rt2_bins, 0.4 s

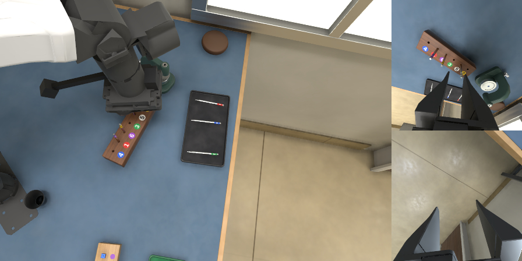R 399 -295 879, 2 2 -100, 10 99 2, 75. L 364 256 864, 9 -9 -99, 61 79 -2, 30. Camera 310 12 1372, 26 20 -94, 77 -63 8

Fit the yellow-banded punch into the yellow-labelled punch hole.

0 128 128 128 128 128 128 0 119 124 128 131 132 184 155
